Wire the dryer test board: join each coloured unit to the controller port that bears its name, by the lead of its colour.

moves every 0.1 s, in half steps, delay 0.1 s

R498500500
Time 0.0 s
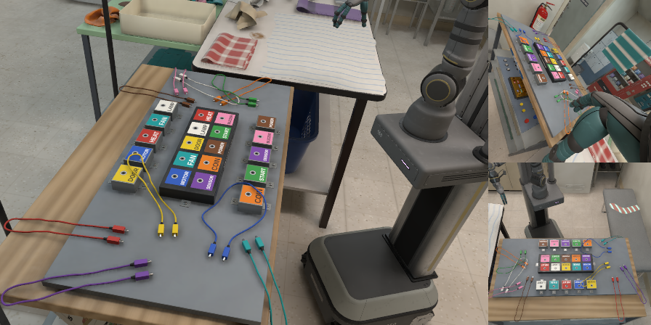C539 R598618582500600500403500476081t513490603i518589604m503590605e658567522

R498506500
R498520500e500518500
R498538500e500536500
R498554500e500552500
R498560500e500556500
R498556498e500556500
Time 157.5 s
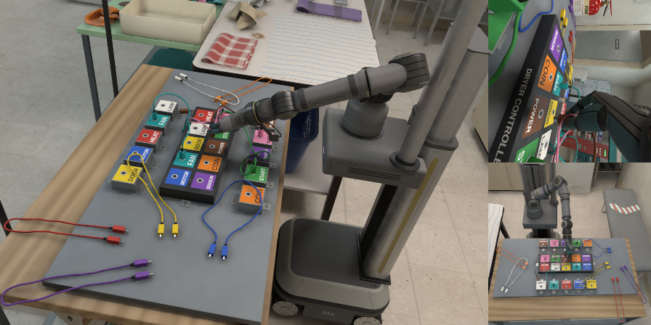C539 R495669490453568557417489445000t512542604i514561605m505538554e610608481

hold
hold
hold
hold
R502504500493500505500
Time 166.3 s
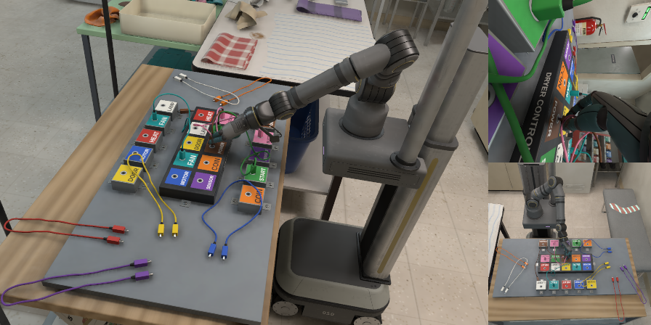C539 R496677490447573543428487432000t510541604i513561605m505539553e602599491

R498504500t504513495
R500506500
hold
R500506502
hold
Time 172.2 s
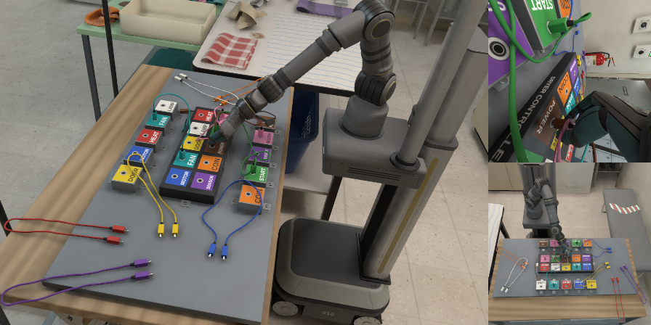C539 R493675488442576529455500411007t513525605i513553606m505537563e590589513

Rt500505500i501494500
Rt500506498i501493498
Rt501515495i502484494m500500498
Rt502523491i504477490m500500497
Rt503524490i505476489
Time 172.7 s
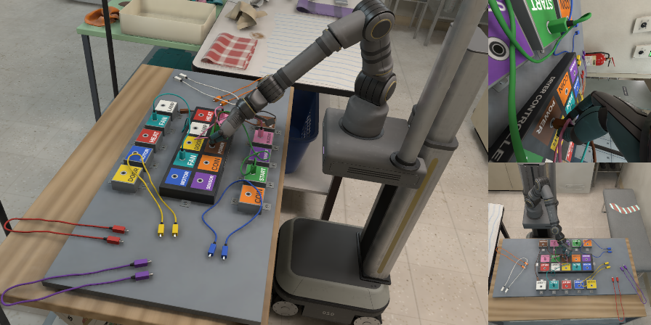C539 R493675488442576529455500411002t513528605i513549606m505537562e590589513

Rm500500497
hold
Rm500500497
hold
hold
Rm500500498
hold
hold
Rm500500498
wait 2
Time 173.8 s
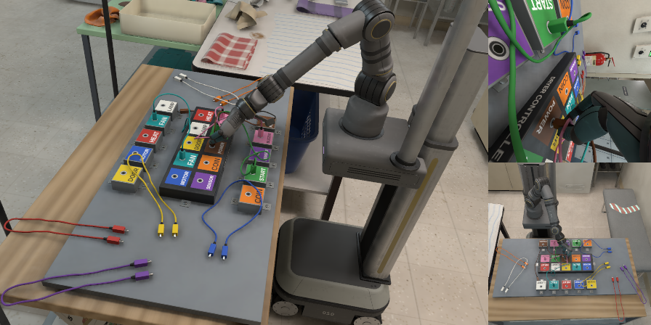C539 R493675488442576529455500411001t513529605i513548606m506537554e590589513

R499504504t504530485i506470483m500501499
R499510504t504532484i507468482
R499514506500498500500i507468481
R501518506502496498500t505532483
R501520508502492498500e491506495
R501522508502490498500
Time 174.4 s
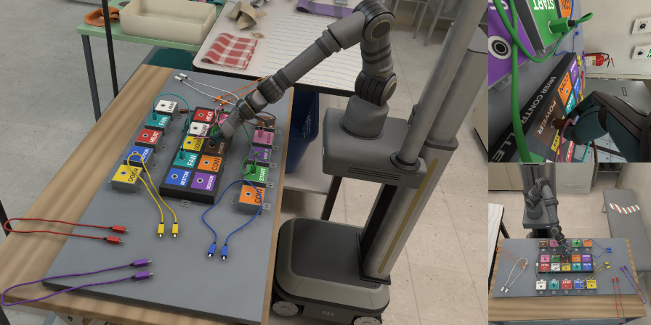C539 R493675488442576528456499410001t511530604i513549606m506538553e590589513

R502522510502486498500
R502524510502484498500
R500524510502482498500
R500518510502484498500
R499510508502488498500
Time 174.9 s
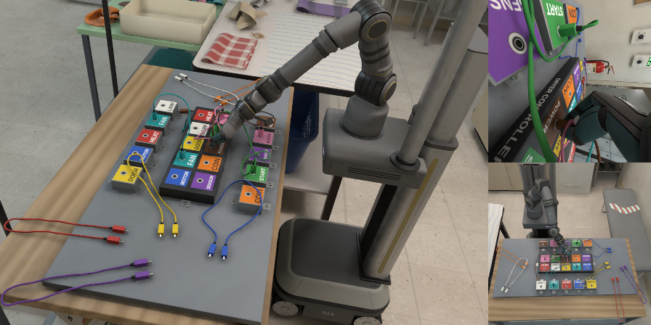C539 R494677488439576522465499406000t508531604i513549606m506538553e588589514

R497502507
R497500505
hold
hold
hold
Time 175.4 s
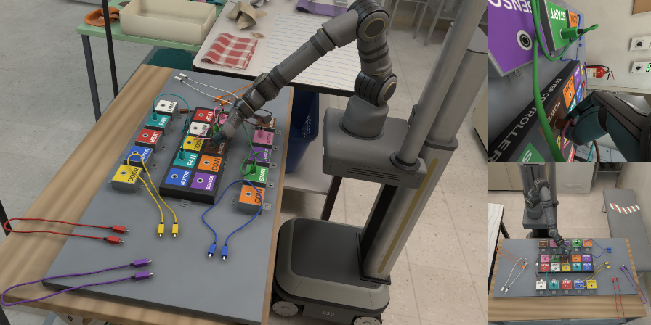C539 R493677489438576519470500405000t509531604i513549606m506538553e587589515

hold
R499500504t507527487i506470484m500499500
Rt505513495i503484493m500498503
Rt503496500i500502499m500499507
R501498504t503490500i499508499m500499508
R505492503t503490500i499509499
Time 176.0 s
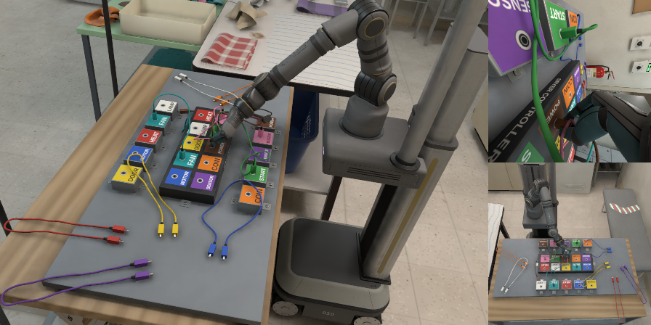C539 R493677489439577519470500405002t510529604i514550606m506536556e587589516

R510482500t502491501i499508500
R521462494i499503500
R531446491t500498500i500499500
R539434489t500501500
R539436489i500499500
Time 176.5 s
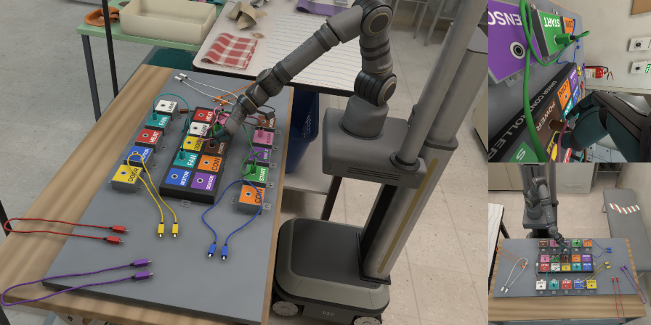C539 R496672488439577520470500405016t513519605i512559605m506536562e591587519

R527454493t500502500
hold
hold
R500498502
hold
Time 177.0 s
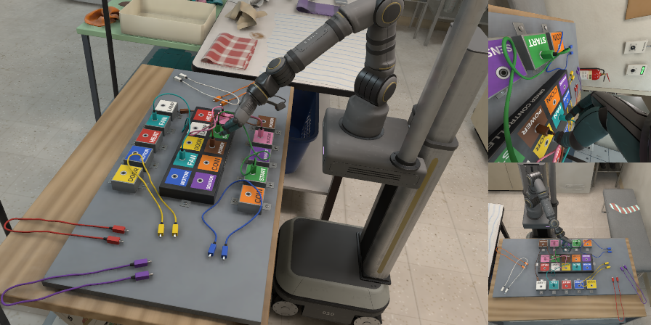C539 R501664486439576520470500405014t513521604i513558605m506536562e598583524

hold
hold
R500488500t499494500i500506500
R500476498498500500500
R492458501496504501500t500495500
R482446511492512499500
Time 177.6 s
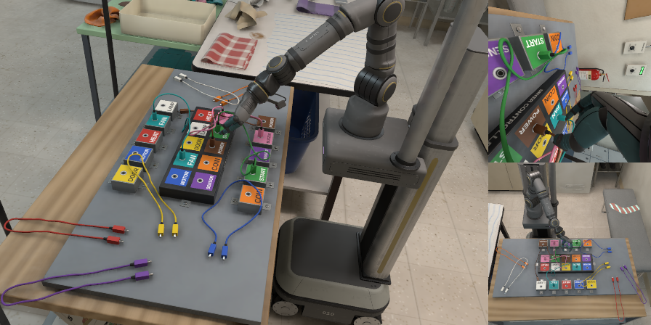C539 R501662486439576519470500405021t512516605i513563605m506536562e598583525

R458436528484530501500
R435430546474548504500
R419436559465562508500
R415442570461570509500
R418454575459572511500
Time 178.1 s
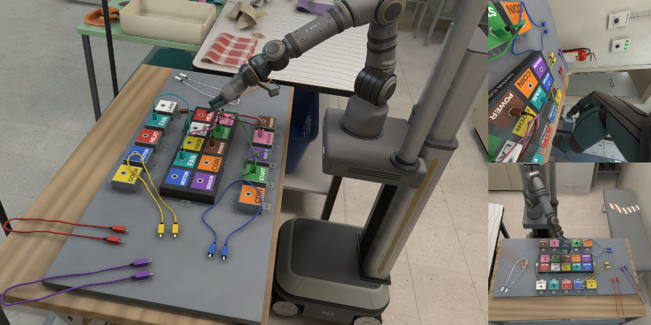C539 R491650493443578524446485417023t513515605i513564605m506536562e599582526

R423462582459572509500
R430468587461572509500
R437474590461572509500
R445478593461572509500
R451484594461572509500
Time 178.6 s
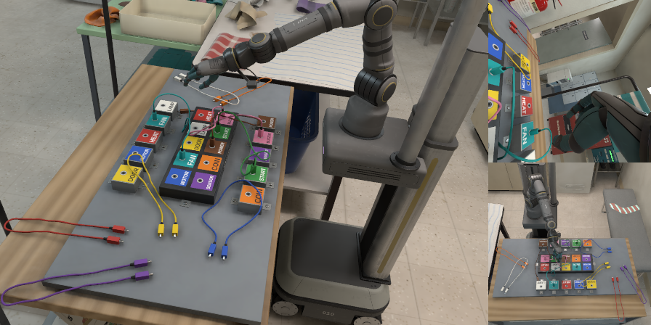C539 R476643510451583528416463460023t513515605i513564605m506536562e594584523

R462488594461572509500e469516483
R468494593461572509500
R477498589459572507500
R483504586459570507500
R490510583458570505500
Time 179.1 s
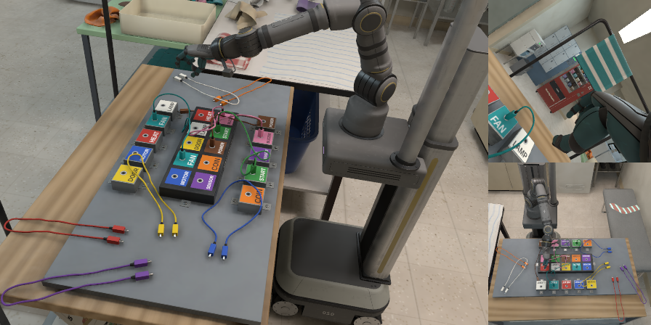C539 R470642528460588526412455517023t513515605i513564605m506536562e587588521

R495516578456570506500
R500524569456570504500
R502534559454568504500
R506550546452566502500
R506568535450564503500
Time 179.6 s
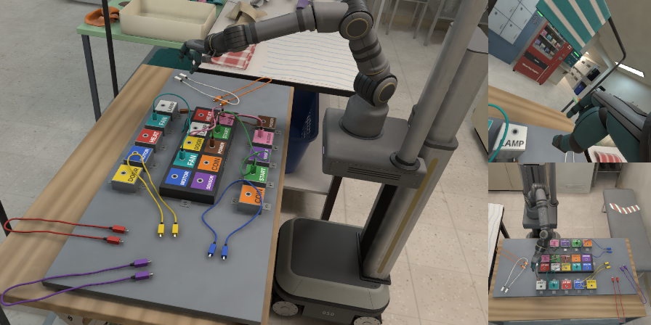C539 R469646542468593515435467568023t513515605i513564605m506536562e580591521

R506592521450564503500
R506612511450562503500
R507620503458552501500
R506616501468540504500
R506596499480524503500
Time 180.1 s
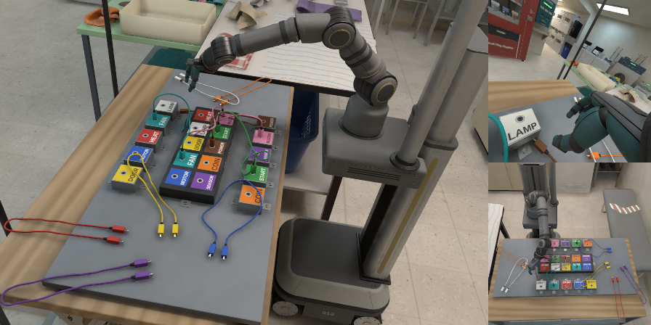C539 R470666545469595496470494595023t513515605i513564605m506536562e571599520

R506572499
R504544501
hold
hold
hold
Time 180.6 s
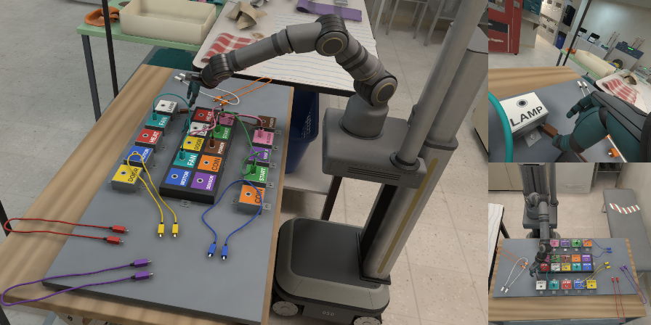C539 R471678544467594493478499597023t513515605i513564605m506536562e567603519

hold
R493516497502498502500t500506500i500495500
R485532497505496503500
R483544495507496503500i500495500
R485544497t500505500i500495500
R489534498t500504500i500495500
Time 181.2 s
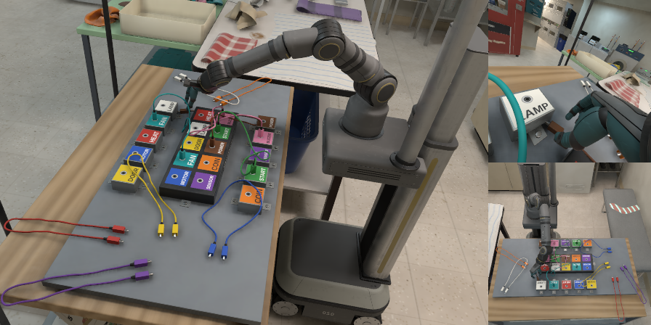C539 R469683544466594495476497597015t513520605i513559605m506536562e565606517

R494522499t500504500i500495500
R498510500t499504500i500495500
Rt500504500i501495500
Rt500505500i501495500
Rt500505500i501495500
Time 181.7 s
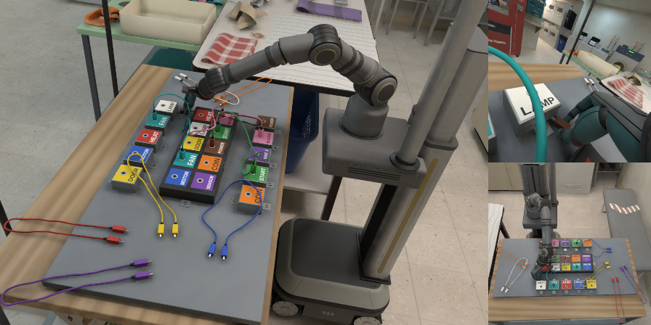C539 R468687543466594495476496597005t513526605i513551605m506536562e563610516

Rt500503500i499500500
Rt501508497i501492497
Rt501515494i502484493m500500498
Rt502521491i504479490m500500497
R500484502t501516494i503484494
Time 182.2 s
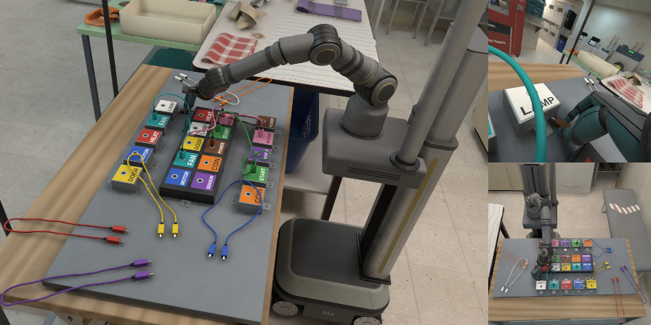C539 R468687543466594495476496597001t513529604i513549605m506536561e563610516

R500460502t501512496i502488496m500500497
R499422506500498500500t500509497i501491497
R500388510500496500500t501507497i501492497m500500497
R501362516500492500500t501506498i501493498
R502350522498488500500t501506498i501494498m500500497
